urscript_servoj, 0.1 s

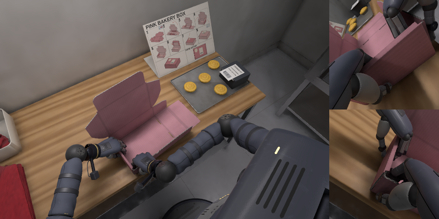R joints 50 11 -91 108 8 -83 94, 410 112 829, 4 22 -98, 99 12 7, 5, tips 16 40 125, 21 59 125, 3 59 125, -13 59 122, -28 57 109. L joints 45 41 -57 80 102 -64 -71, 522 148 823, 1 -17 -99, -1 99 -17, 3, tips 16 -40 123, 21 -59 124, 4 -58 125, -12 -58 120, -28 -57 110. Torso joints 712. Base. Camera 132 154 1728, 45 -29 -84, -54 -84 0
servoj([0.8683, 0.1876, -1.5938, 1.8904, 0.1455, -1.4496, 1.6467]) # right
rq_move(243) # right
set_thumb([0.016, 0.040, 0.125]) # right
set_index([0.021, 0.059, 0.125]) # right
set_middle([0.003, 0.059, 0.125]) # right
set_ring([-0.013, 0.059, 0.122]) # right
set_little([-0.028, 0.057, 0.109]) # right
servoj([0.7884, 0.7105, -0.9921, 1.3967, 1.7753, -1.1137, -1.2449]) # left
rq_move(246) # left
set_thumb([0.016, -0.040, 0.123]) # left
set_index([0.021, -0.059, 0.124]) # left
set_middle([0.004, -0.058, 0.125]) # left
set_ring([-0.012, -0.058, 0.120]) # left
set_little([-0.028, -0.057, 0.110]) # left
set_torso([0.712])
set_base([0.000, 0.000, 0.0000])

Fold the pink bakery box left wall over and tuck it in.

servoj([0.8668, 0.1867, -1.5941, 1.8906, 0.1452, -1.4519, 1.6490]) # right
rq_move(255) # right
set_thumb([0.016, 0.046, 0.122]) # right
set_index([0.021, 0.056, 0.124]) # right
set_middle([0.004, 0.056, 0.124]) # right
set_ring([-0.012, 0.058, 0.122]) # right
servoj([0.7876, 0.7099, -0.9915, 1.3935, 1.7755, -1.1124, -1.2471]) # left
rq_move(255) # left
set_thumb([0.018, -0.061, 0.113]) # left
set_index([0.020, -0.044, 0.118]) # left
set_middle([0.005, -0.048, 0.120]) # left
set_ring([-0.012, -0.057, 0.120]) # left
set_little([-0.028, -0.056, 0.110]) # left
set_base([0.000, 0.000, -0.0003])
